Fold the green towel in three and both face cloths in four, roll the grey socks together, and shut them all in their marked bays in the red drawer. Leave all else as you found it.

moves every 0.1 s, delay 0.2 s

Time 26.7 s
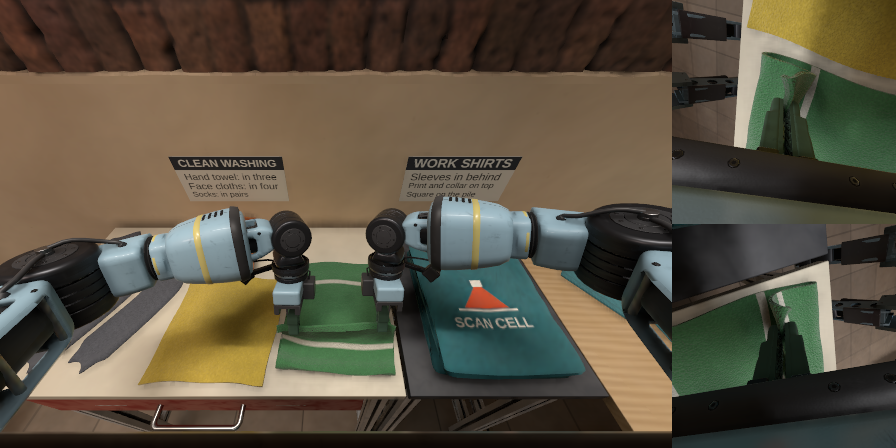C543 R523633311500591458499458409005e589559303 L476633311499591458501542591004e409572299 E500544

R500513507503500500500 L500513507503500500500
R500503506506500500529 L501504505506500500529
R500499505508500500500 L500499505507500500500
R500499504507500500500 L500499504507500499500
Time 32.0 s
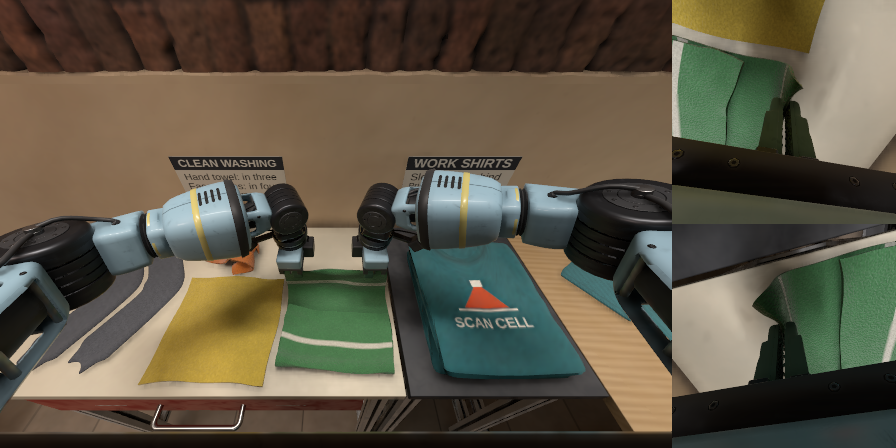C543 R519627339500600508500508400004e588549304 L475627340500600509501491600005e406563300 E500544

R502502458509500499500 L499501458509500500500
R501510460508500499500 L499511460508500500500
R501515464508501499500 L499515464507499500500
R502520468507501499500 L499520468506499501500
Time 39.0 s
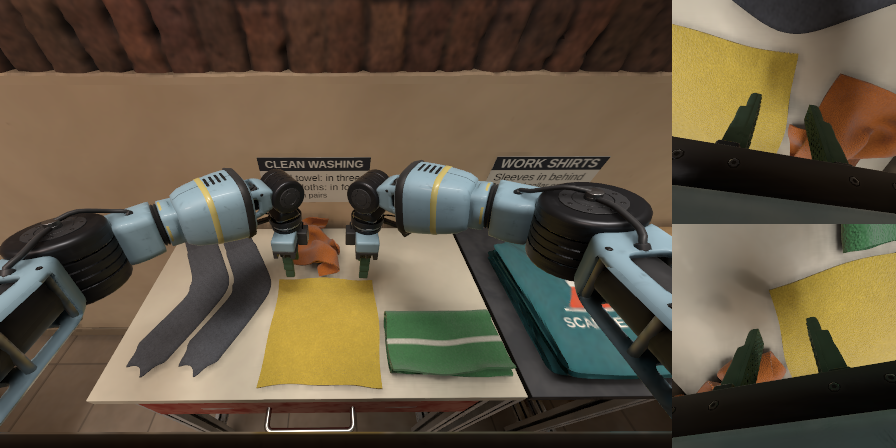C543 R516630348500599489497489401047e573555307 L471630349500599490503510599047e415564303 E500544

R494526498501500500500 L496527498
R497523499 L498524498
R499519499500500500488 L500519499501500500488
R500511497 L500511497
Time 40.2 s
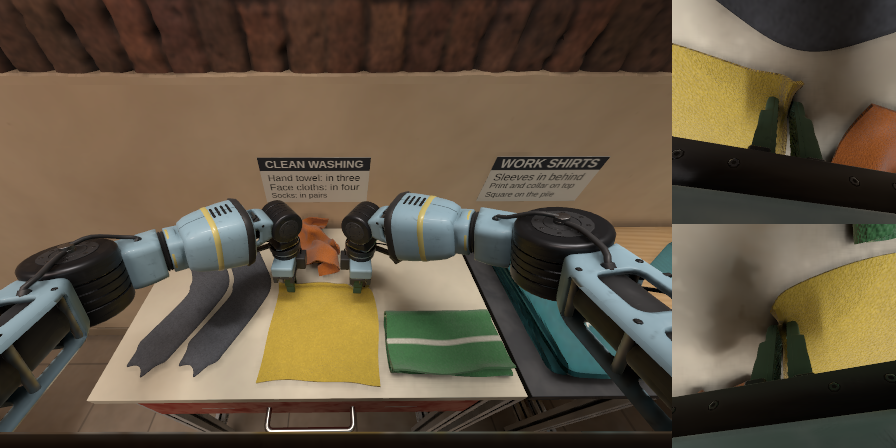C543 R513646343500599490497490401007e571563306 L469646344500600490503510599014e413572301 E500544

hold
hold
hold
hold
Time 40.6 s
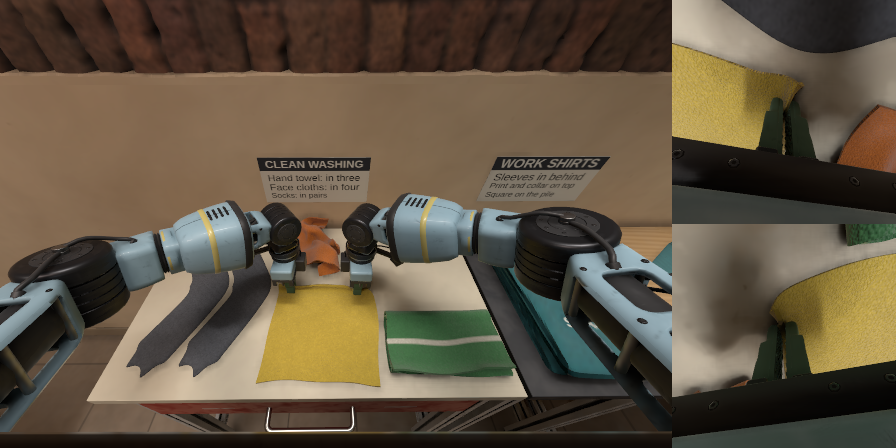C543 R513646341499599490497490401006e572563306 L469646343500600491503509599005e412572300 E500544

hold
R501491494503500499500 L499491494502500500500e490492500
R500478488506500499500 L498478488506500500500
R500469484509500500500 L498468483509500500500
R500470479509500500500 L499469477509500500500
R500473473509500499500e516476498 L499472472509499500500
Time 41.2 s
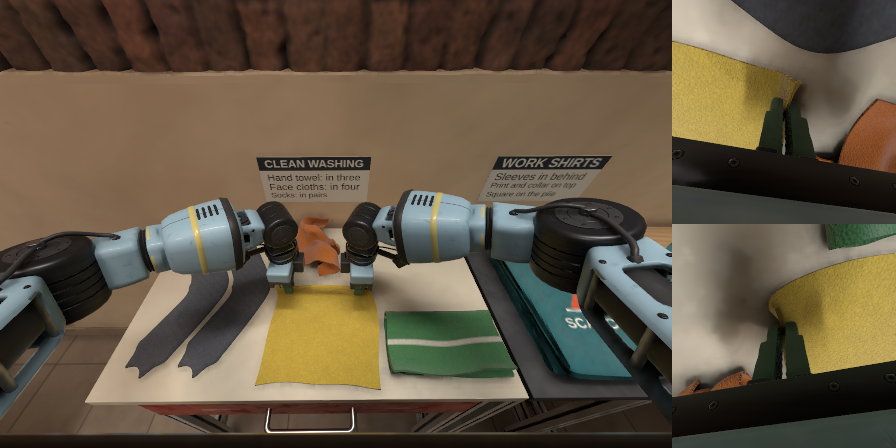C543 R513640337500600496497496400006e576559306 L468639339500600497504503600005e408569299 E500544

R500476469510500499500e513477498 L498476468509499500500
R499483464511500499500 L498483463510500500500
R499493460510500499500 L498492459511500500500
R500501461510500499500 L498501460510500499500
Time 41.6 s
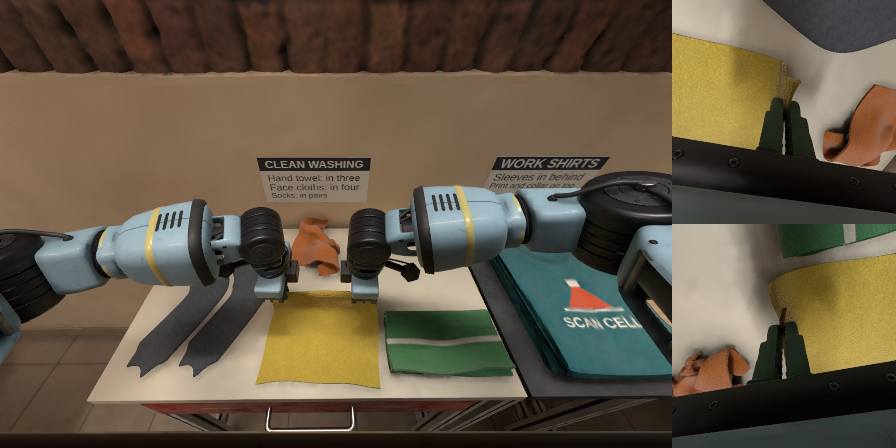C543 R512629326500599512497512401006e584549306 L468628327500599511503489599005e397564296 E500544

R500508463510500500500 L498509462509500499500
R499516467508500500500 L498516465508500500500
R499519472507500499500 L499519470507500500500
R500521475505500499500 L499522474505500500500
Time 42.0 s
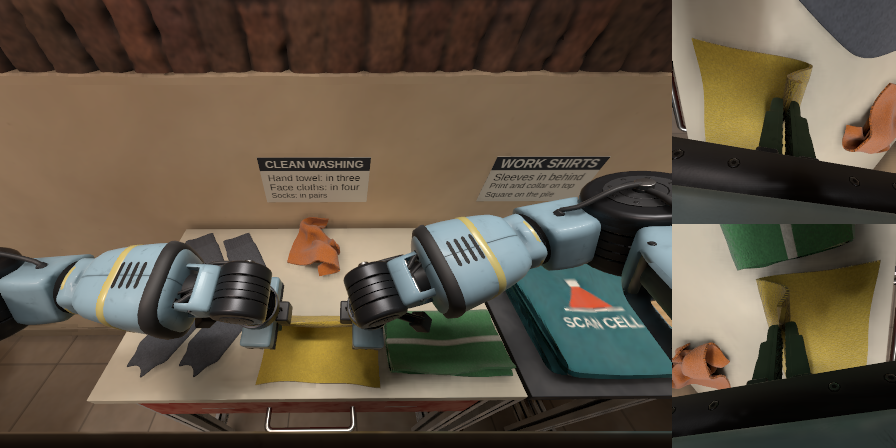C543 R512631308500596528497528404006e583551306 L468630308501596528503472596005e391568291 E500544

R500522478504500499500e487517501 L499522477504500500500e502516495
R500521482 L499522482
R500519487501501500514 L499519487501500500515
R500511491498500500500 L499511491498500500500
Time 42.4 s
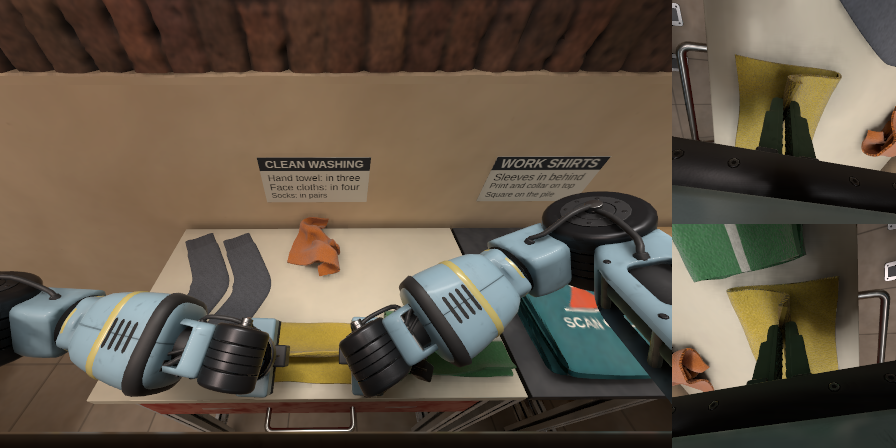C543 R511639299501594534498534406006e579557306 L467638299501594534503466594005e391574288 E500544

R500504494495500500529 L500504493495500501528
R499499496494500500500 L500500496494500501500
R500499496494500500500 L500499496495500500500
L500499498497500500500
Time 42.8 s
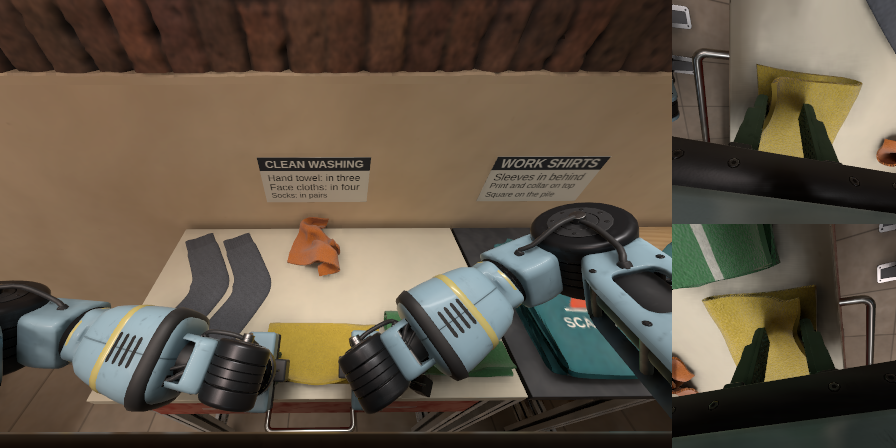C543 R511642295501596529497529404040e578561305 L467642295501596529503471596040e391577287 E500544

hold
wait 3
L500500499
R500500499
hold
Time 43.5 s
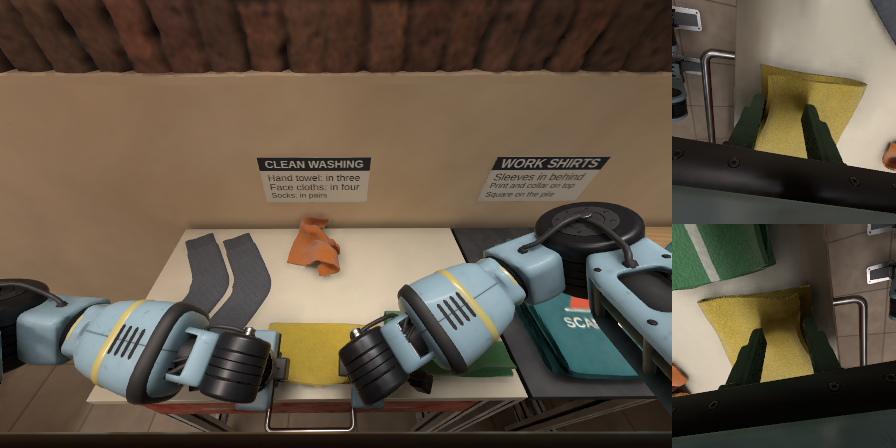C543 R511642294501597526497526404040e579560305 L467642294501596526503474596040e391577288 E500544

R500500499
hold
hold
R501484500495500500500 L501484500495500500500
R504470502491500501500 L503470501490498500500
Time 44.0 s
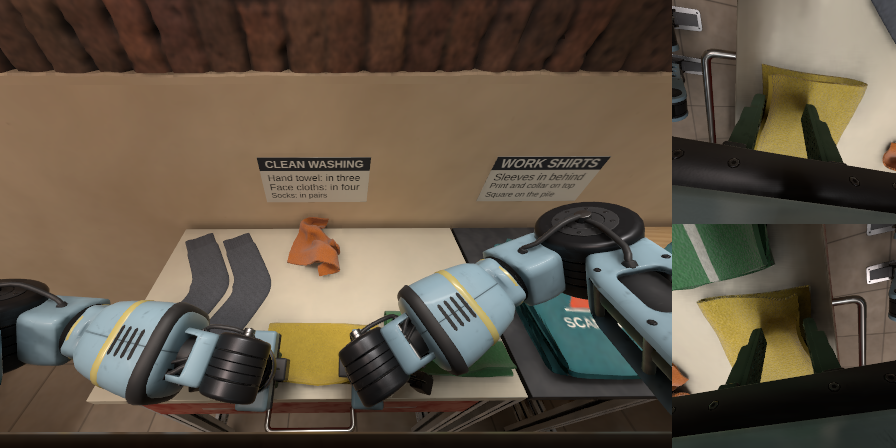C543 R511642294501597526497526404040e578561305 L467642294501596526503474596040e391577287 E500544

R515467509491501501500 L511468505489490498500
R528473516492501501500e538473491 L522477508489481496500e517493514
R539480523494502501500e546475485 L532485512490473495500e526501515
R546486527496502501500 L538491514491467494500e531508513
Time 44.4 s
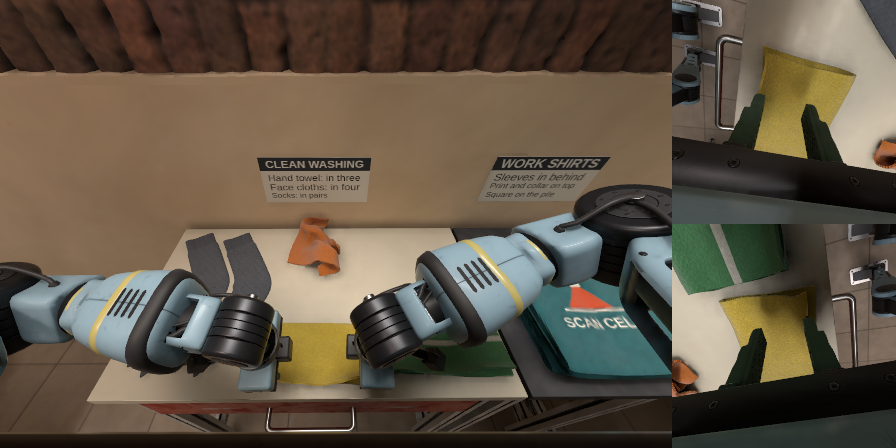C543 R518629298500599514496514401040e590550304 L472630296502599512488489599040e395571292 E500544

R549489528498503500500 L540496514492465494500
R549488527499504500500 L540498513494464496503
R548490524500506501500 L542503509497463499500
R548491522502509501500 L544507505499462503504
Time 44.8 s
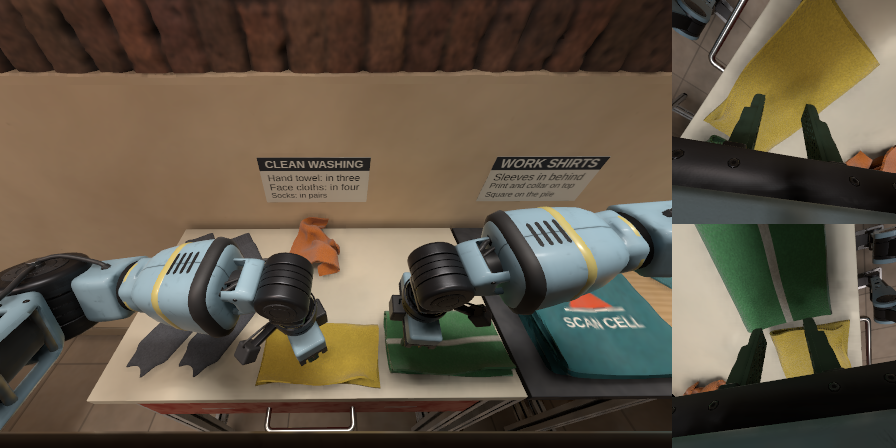C543 R538624310500600510491510401040e611543293 L489628302505600502440502580043e409576297 E500544

R548492520503511501500 L544511502500462506500
R548492520504511502500e530494468 L544513499501462508503e560511501
R547492518504511502500 L543514498501463508500e560509497
R543492517504511501500 L540513498501465508500e556508493
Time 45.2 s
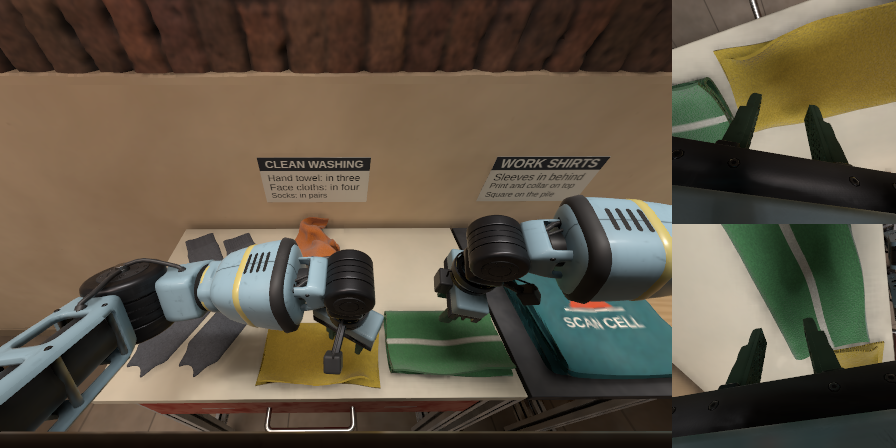C543 R556621318499599513479512403040e622542283 L505631304498600502409497542050e427581299 E500544

R527496510502507500500 L525508499501478505500
hold
R499499501
L498500500500500499500
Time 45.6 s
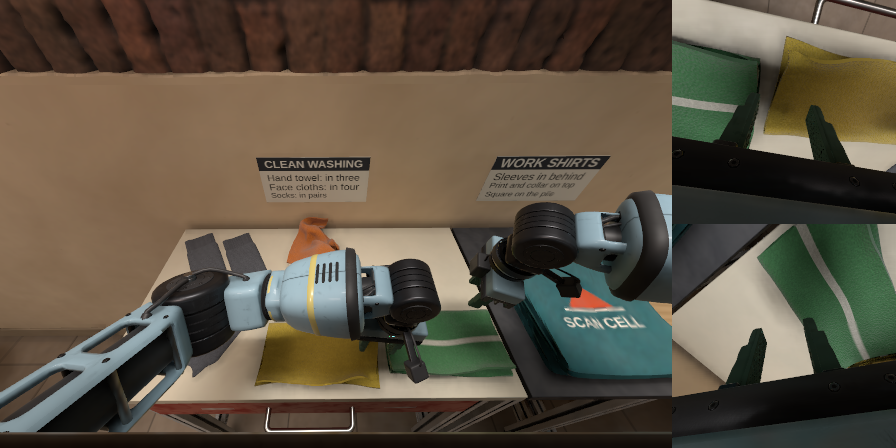C543 R571618323499599517467516407040e631541271 L519635303487599500401487503050e449584297 E500544

hold
L501502500
L498512502
L495523504
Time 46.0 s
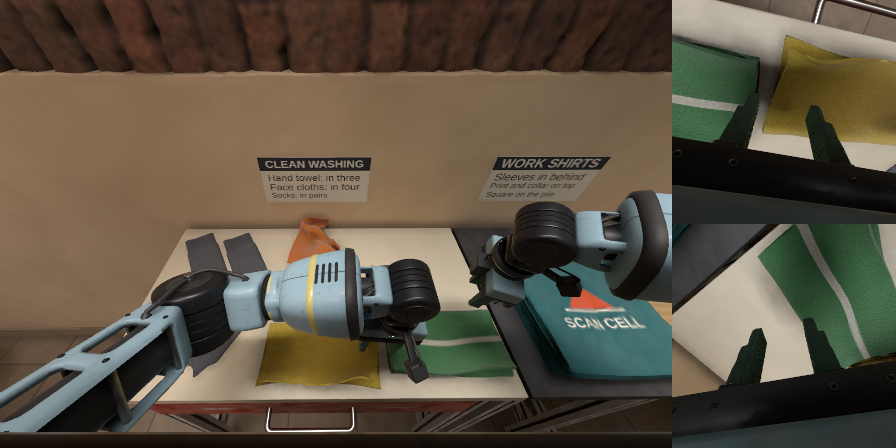C543 R571618323500599517467516407040e631541271 L519635303488599500401488503050e449584297 E500544

L495525503
L498520501501500500488
L498512500
L493510500500500501479
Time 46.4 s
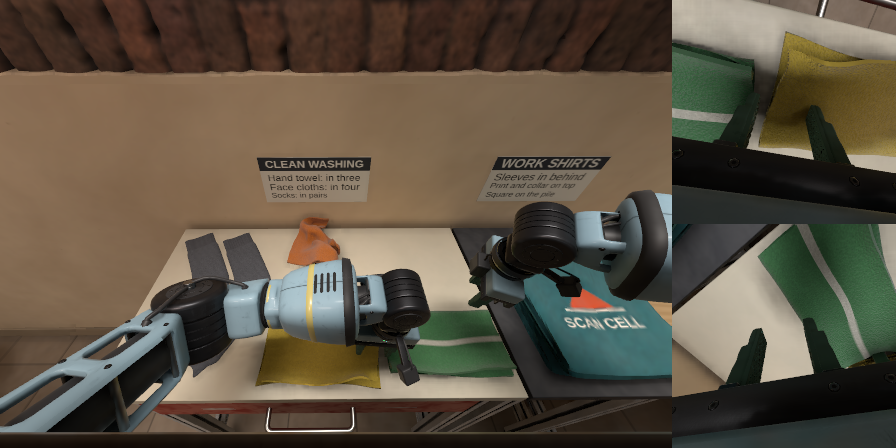C543 R571618323500599517467516407040e632541271 L518644304489599500401489503046e448588295 E500544

R500501501 L489509501
L488509501499499502490
L488509501500499503490
L489509501500500503492
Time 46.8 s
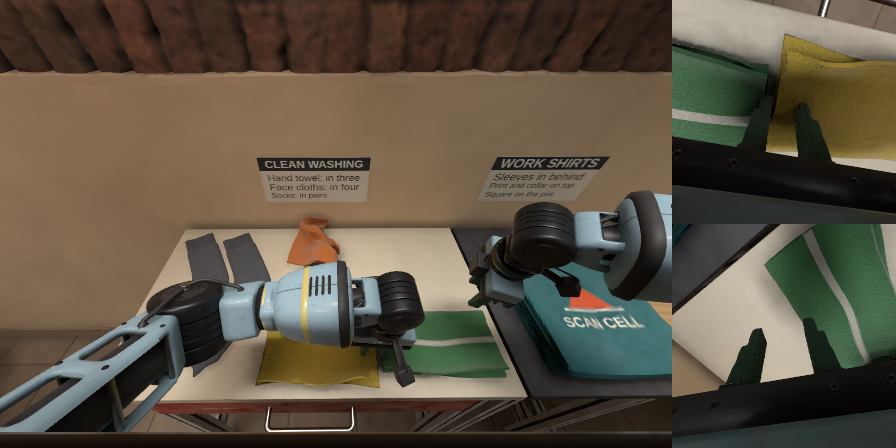C543 R571618323500599517467516407040e631541272 L516644304491600501400491503016e445588295 E500544

L488509501500500503492
L489508500
L492507500499500502495
L495507500499500501500
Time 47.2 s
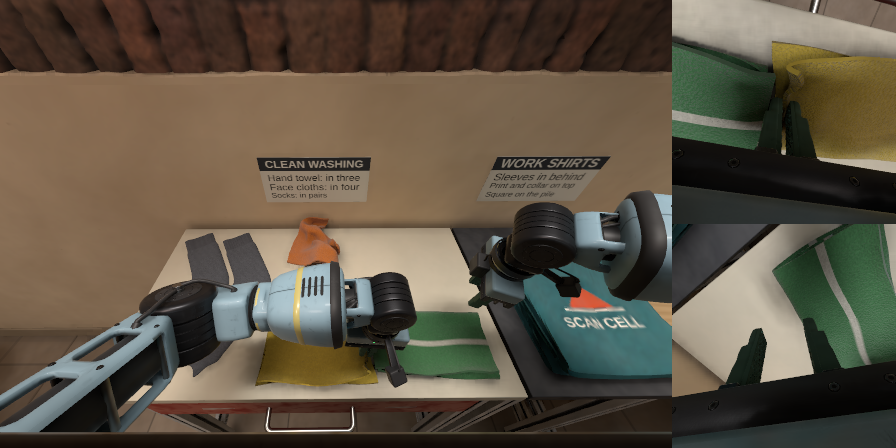C543 R571618323500599517467516407040e631541272 L513645304489599501401489503006e443589295 E500544

hold
hold
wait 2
L500505500500500501519
L502503500500500501539
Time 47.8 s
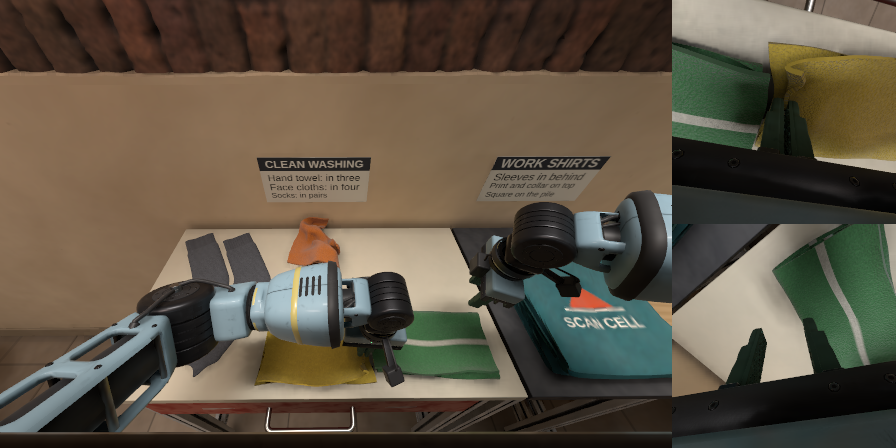C543 R571618323500599517467516407040e631541272 L512645304489599500401489503003e442589295 E500544

L504501500
L505496500500500500527
L511481500
L516468499e516484506
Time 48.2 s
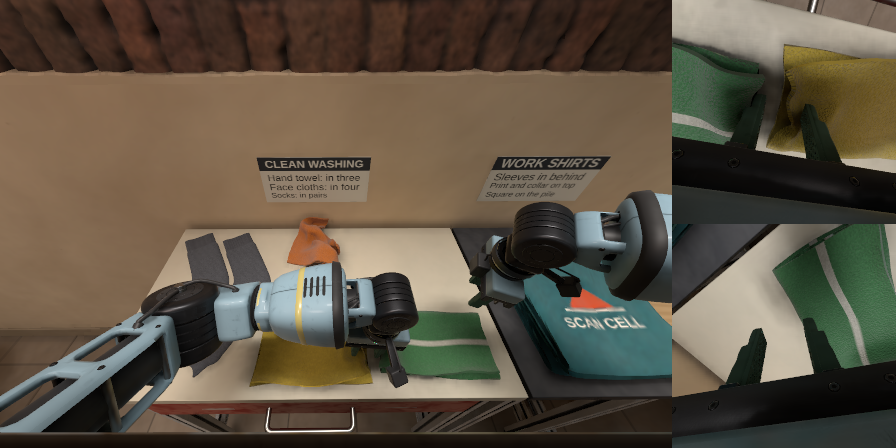C543 R571618323500599517467516407040e631541271 L514644304488599500401488503050e445588295 E500544

L513476499e513486505
L505492499
hold
hold
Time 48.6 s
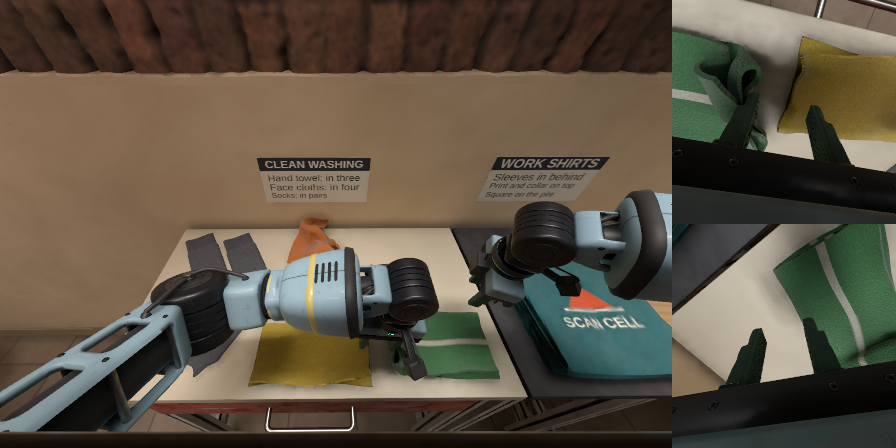C543 R571618323500599517467516407040e631541272 L519636304488599501401488503050e449584297 E500544

hold
L500500500
L498502501500500500504
L488510502
L478519502499500501500
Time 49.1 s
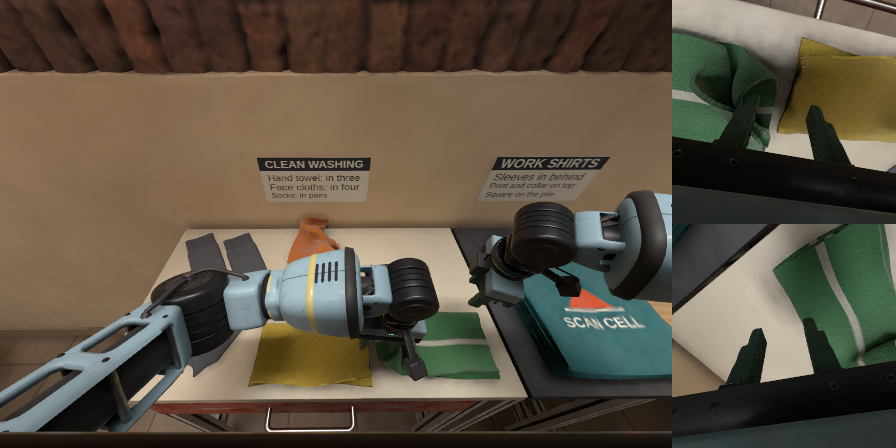C543 R571618323500599517467516407040e631541271 L518636304488599501401488503053e449584297 E500544

L482523501
L493522501500500500486
L497515500
L495506500500500500475
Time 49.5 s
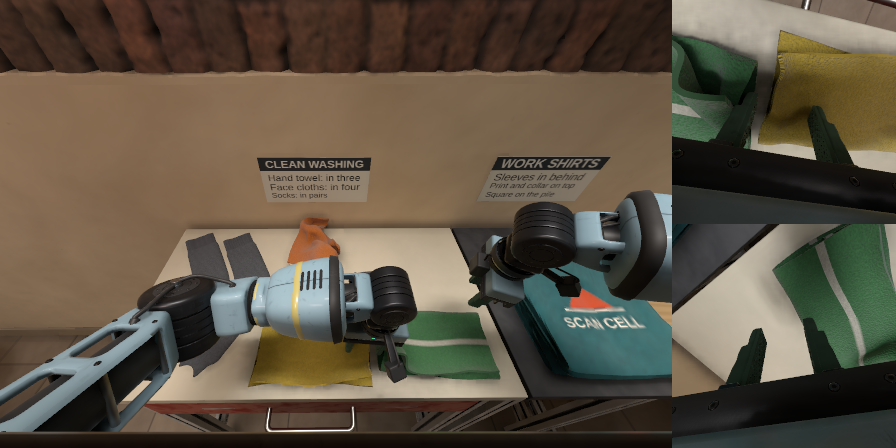C543 R571618323500599517467516407040e632541271 L512644304487599500401487503054e443587296 E500544

L491505500
L490505501500499501490
L490505501500499501490
L491505500500500501491
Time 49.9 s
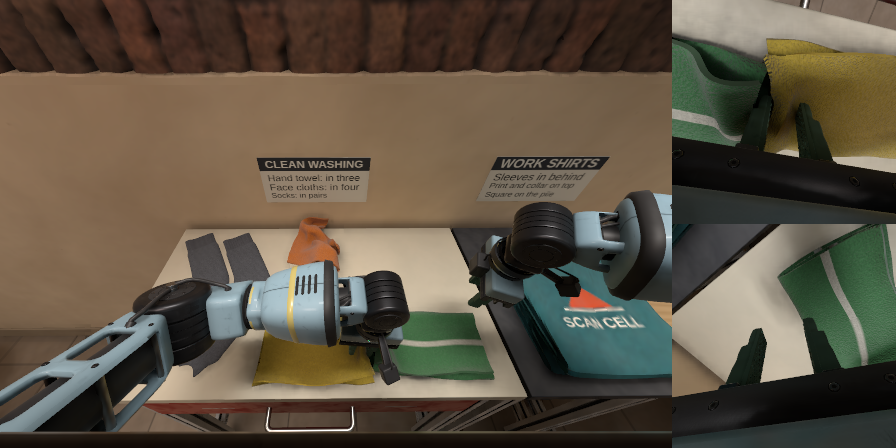C543 R571618323500599517467516407040e631541272 L510645305488599500401488503020e441589296 E500544

L491506500500500501491
L491506500499500501495
L493506500499500501495
hold
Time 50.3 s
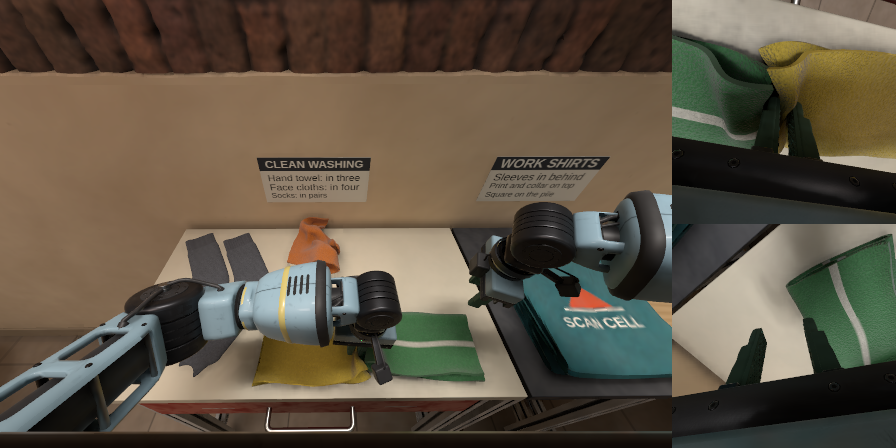C543 R571618323500599517467516407040e631541272 L507645305488599500401488503008e437589296 E500544

hold
hold
hold
L492494500500499495500
L487481500500499490500e468495502
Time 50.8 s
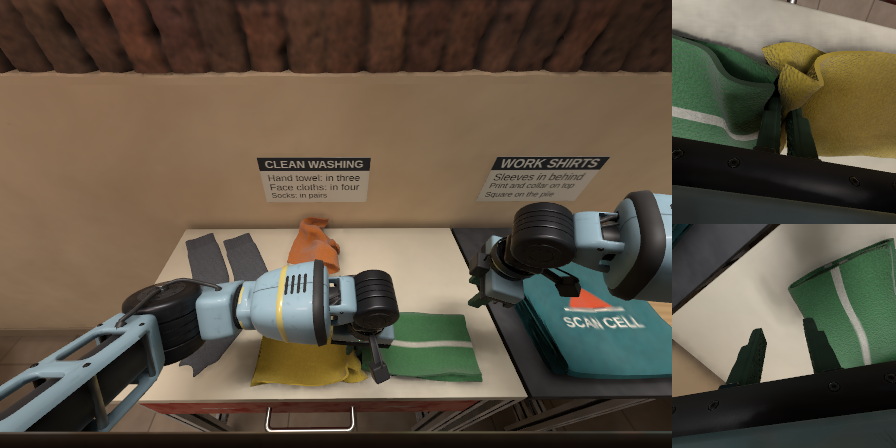C543 R571618323500599517467516407040e631541272 L507645305488599500401488503008e437589296 E500544

L482473501500500487500
L480470501500501486500
L475472501499500485500
L470475501499500483500
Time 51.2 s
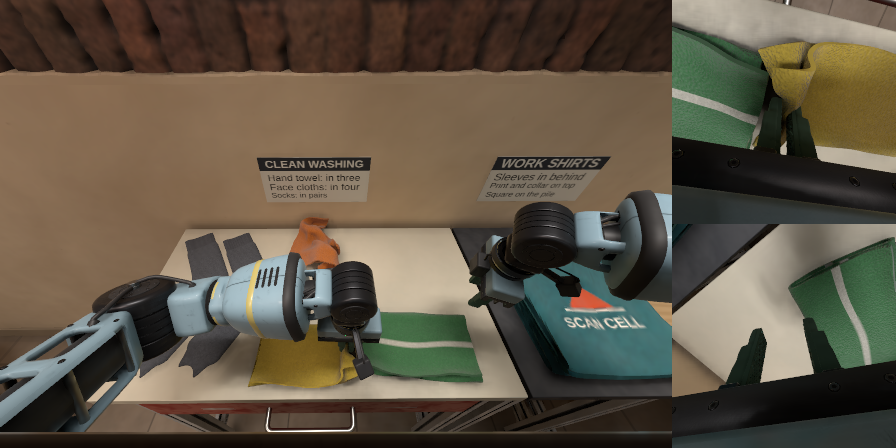C543 R571618323500599517467516407040e632541271 L501637305503600500400503502007e421587295 E500544

L465482501499500482500
L463489500499500482500
L463498501499500483500
L463506501499500484500
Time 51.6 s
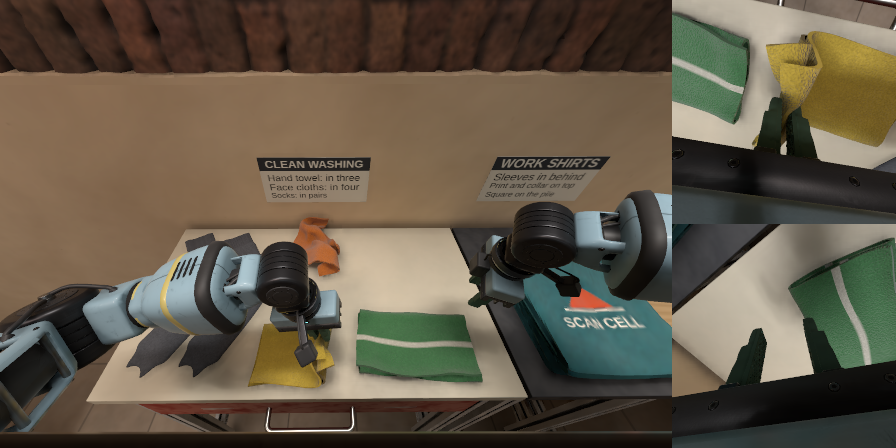C543 R571618323500599517467516407040e631541271 L488627305528596499404528502007e396586285 E500544

L467512501499500485500
L471516501500500487500
L475519501500500490500
L478520501500500492500
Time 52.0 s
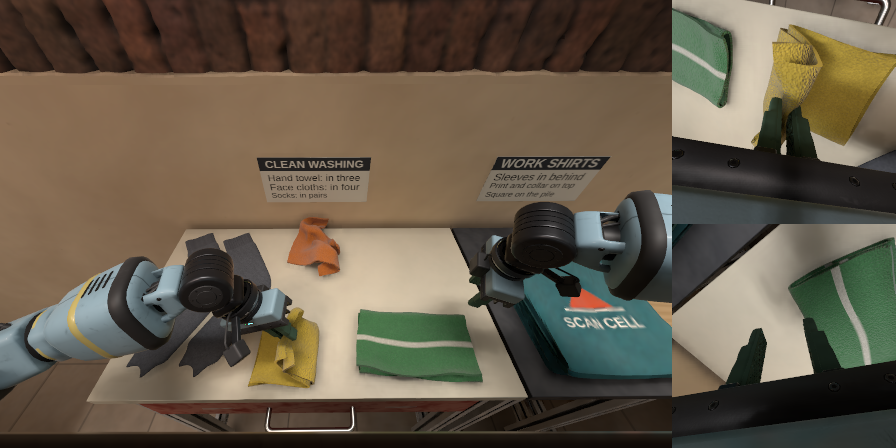C543 R571618323500599517467516407040e632541271 L474629305547588498412547502007e380585272 E500544

L482521501499500495500e488496485
L486519501499500499513
L491511501500500504500
L494503500501500508529
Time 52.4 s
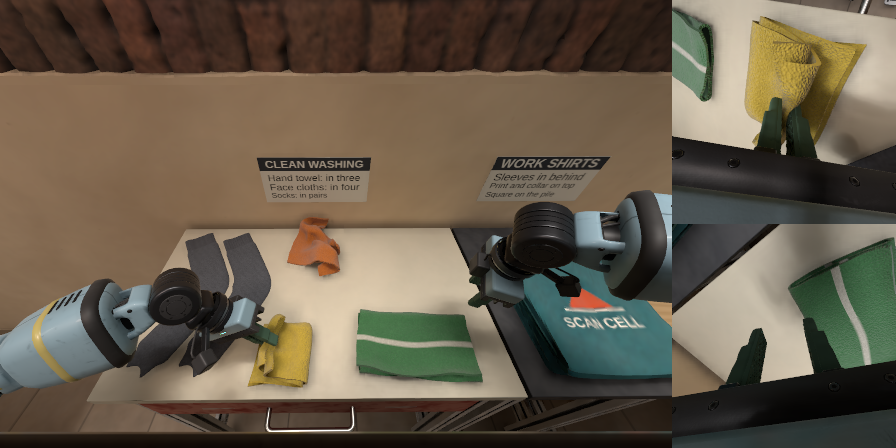C543 R571618323500599517467516407040e632541271 L464639306557582498418557502007e372583261 E500544

L496499499501500510500
L496499500500500510500
L498500500500500506500
hold
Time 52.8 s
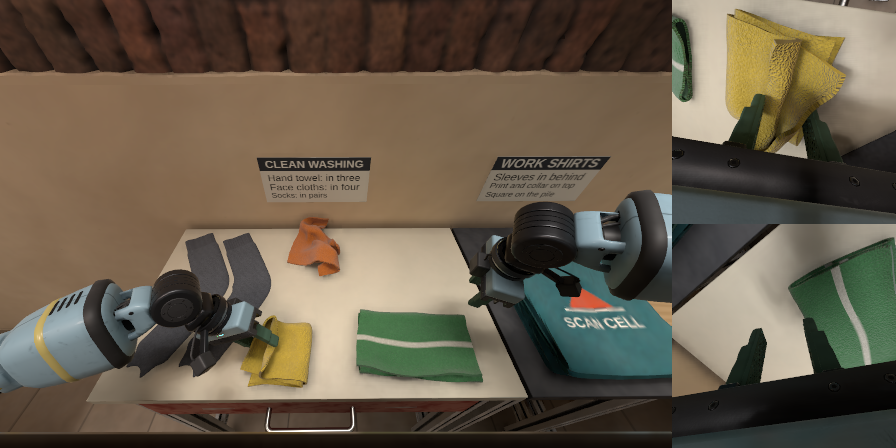C543 R571618323500599517467516407040e631541271 L461640306547588499412547502040e373583263 E500544

hold
L500500500
hold
L500498500500500501500
L500485500500500508500
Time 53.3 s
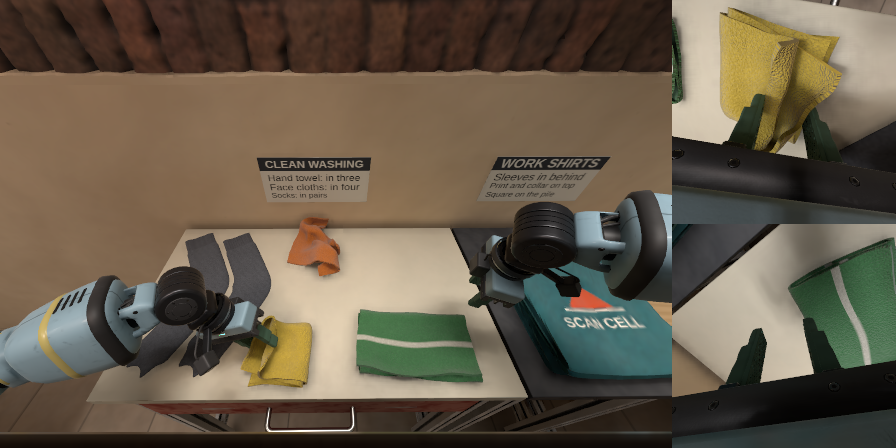C543 R571618323500599517467516407040e631541271 L461640306544590499410544502040e373583264 E500544

L500472501501502515500
L501470511504512517500
L501476520505523515500
L501484527506531511500
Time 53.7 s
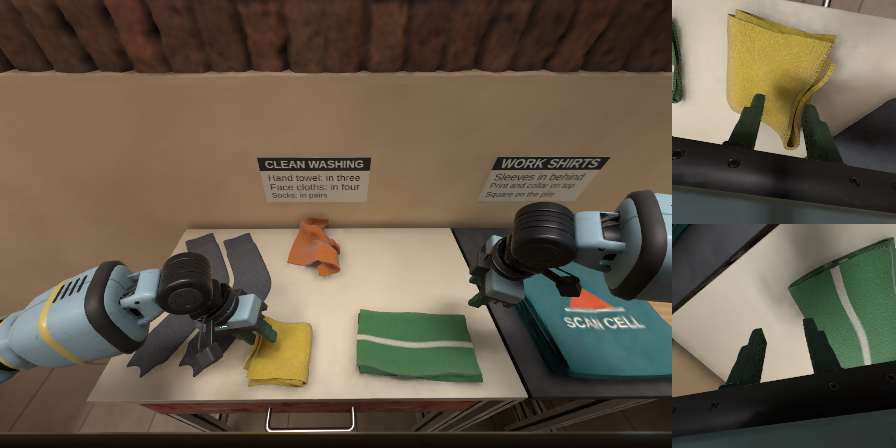C543 R571618323500599517467516407040e631541272 L461631308528596499405528510040e377580273 E500544

L501490532507535507500
L501494533507537506500
L501494534507538505500
R499499501500499502500 L502496533507538505500
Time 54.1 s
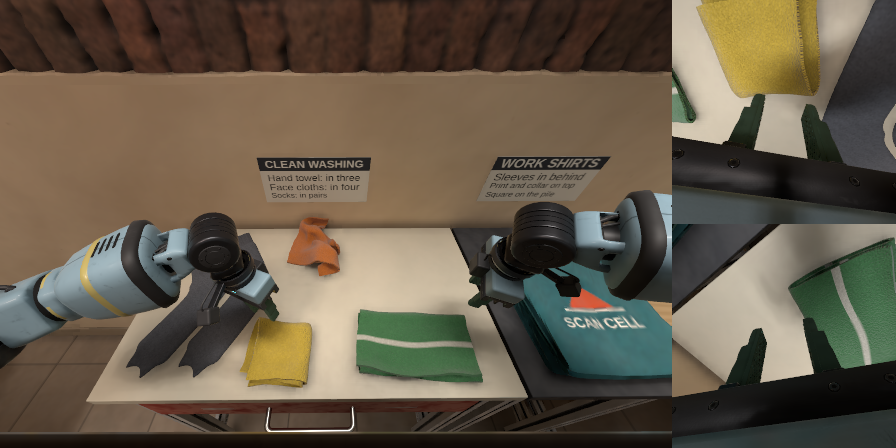C543 R571618323500599517467516407040e632541271 L461625320515599497419514557040e386575284 E500544

R498499503499497504500 L502499533507538504503e517487518
R497498506499495506500 L503503533506538503500
R496498508499493508500 L503505533505538502503
R495497509498491509500 L505507532505539502500
